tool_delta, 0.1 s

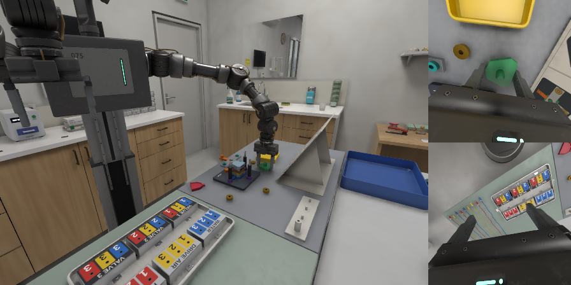R -342 78 423, 0 100 0, 80 0 60, 110. L 249 448 896, 0 100 0, 80 0 -60, 59. Camera 465, -1 33 94, 100 3 0

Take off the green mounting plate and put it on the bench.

R500500500 L499499508500500500495
